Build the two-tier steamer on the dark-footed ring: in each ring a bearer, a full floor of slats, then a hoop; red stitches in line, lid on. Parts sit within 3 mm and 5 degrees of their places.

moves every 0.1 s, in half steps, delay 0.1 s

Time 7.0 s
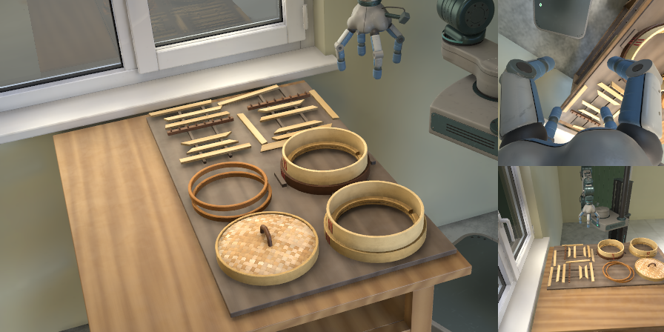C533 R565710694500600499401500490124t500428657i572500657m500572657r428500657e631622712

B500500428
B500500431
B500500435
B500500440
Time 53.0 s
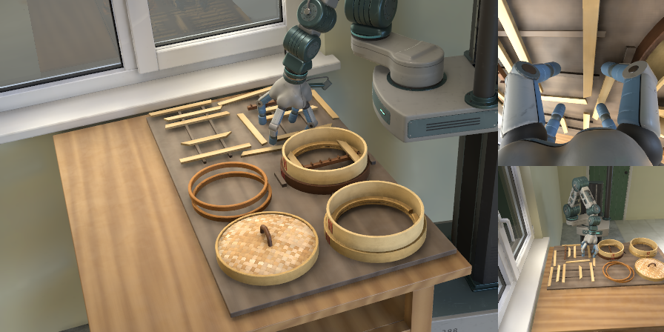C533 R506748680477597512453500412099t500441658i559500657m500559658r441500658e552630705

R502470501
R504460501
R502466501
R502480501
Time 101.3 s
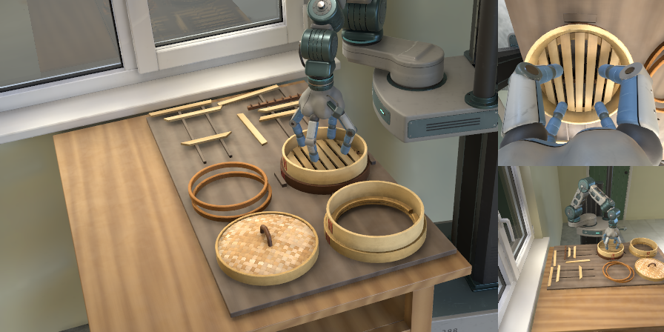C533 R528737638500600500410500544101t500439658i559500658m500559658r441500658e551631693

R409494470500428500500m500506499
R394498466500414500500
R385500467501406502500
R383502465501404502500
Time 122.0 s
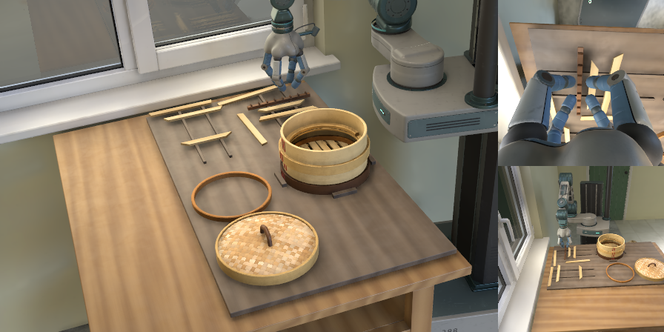C533 R511739729500600500456500410035t500473657i527500657m500526657r474500657e564626736

hold
R496500499
R490504501500502500500
R480512501500504500500
R471522501500506500500
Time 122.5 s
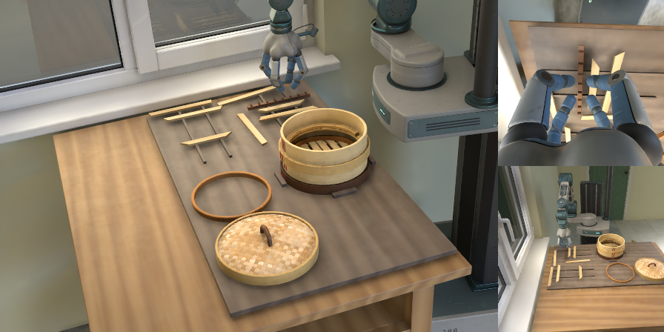C533 R509740729500600500455500411036t500472657i527500657m500527657r473500657e563626736

R472532503
R482538501500502500500
R490536501
R498532501
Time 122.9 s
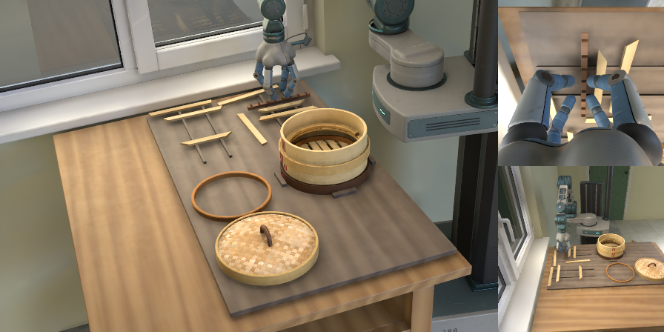C533 R504747729500600500453500412036t500472657i528500657m500527657r473500657e554629735

R500522500
R500510500
R500502500
hold
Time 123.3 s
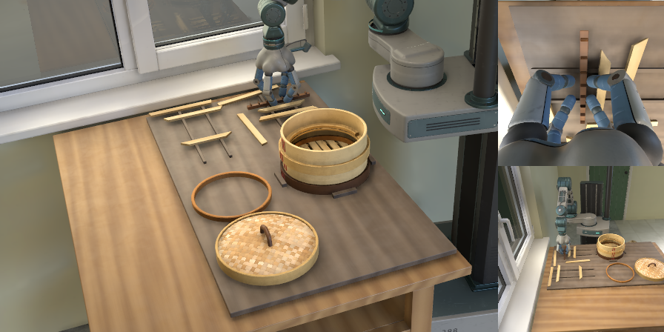C533 R504751729500600500453500412036t500472657i528500657m500527657r473500657e551631735

hold
R500500500
Rt500505500i496500500m500495500r504500500
hold
Rt500505500i496500500r504500500
Rt500505500i496500500m500495500r504500500
Rt500505500i496500500m500495500r504500500
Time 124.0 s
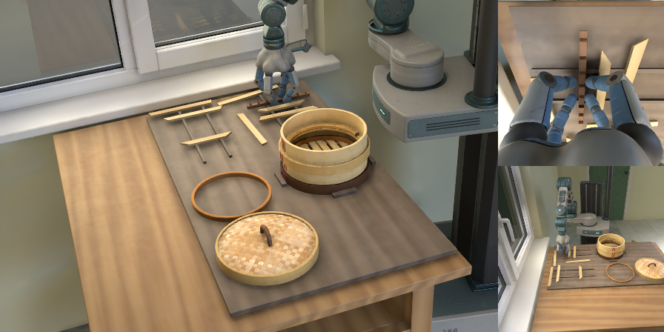C533 R504751729500600500453500412027t500477658i524500657m500523657r476500657e551631735

Rt500505500i496500500m500495500r504500500
Rt500501500i495500500m500498500r504500500
Rt500502499i498500499m500497499r502500499
Rt500505497i494500497m500493496r506500497
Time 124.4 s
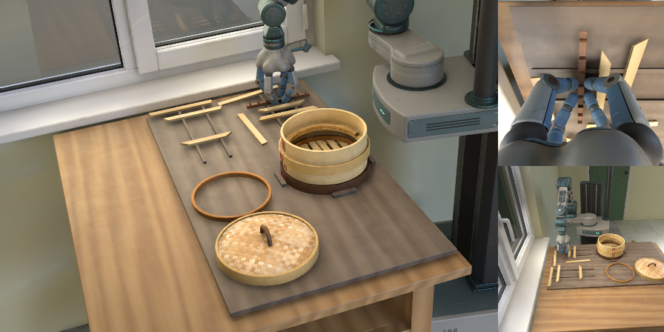C533 R504751729500600500453500412020t500481658i521500658m500520658r479500658e551631735

Rt500507496i491500495m500490495r509500495
Rt500506497r508500496
hold
hold
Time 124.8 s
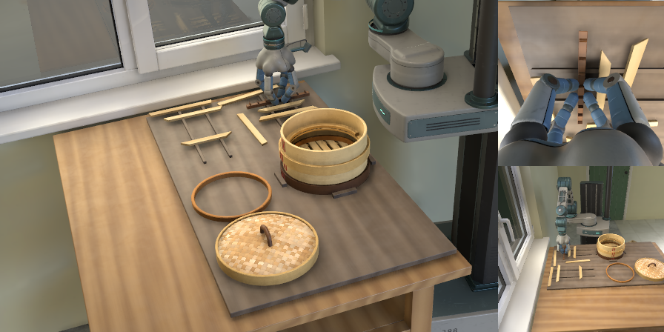C533 R504751729500600500453500412017t500482657i520500657m500519657r481500656e551631735

R500494500
R500484500
R502462493
R504438484498500501500
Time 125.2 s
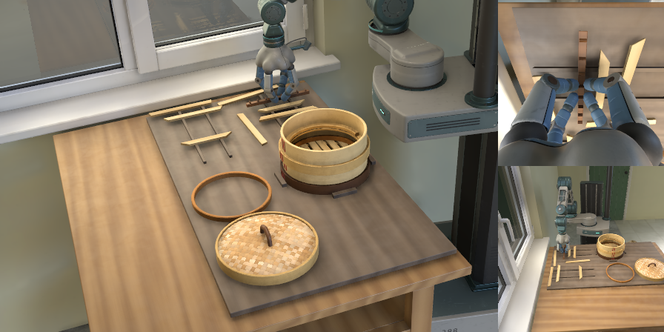C533 R504748729500600500453500412017t500482657i520500657m500518657r481500656e552630735

R512414460496500499500
R519402431491500496500
R527400402488498495500
R532408382486498495500
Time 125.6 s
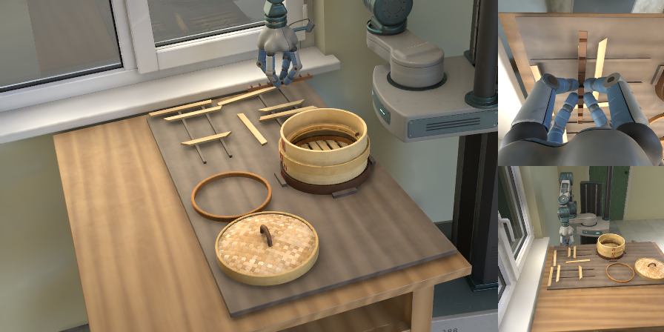C533 R507730719501600496453496412017t500482657i520500657m500518657r481500656e563625734

R536432372484498494500
R537458368483498492500
R537480368481498493500
R539494367482498494500
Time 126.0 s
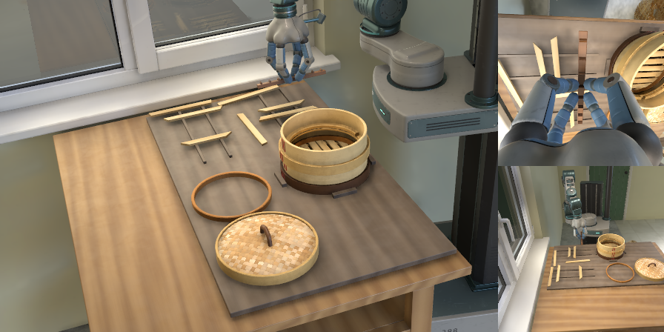C533 R514717692504599485454489412017t500482657i520500657m500519657r481500656e569622732

R539500367482498494500
R539502367482498494500
R537502368484500494500
R536502372484500494500e467512453
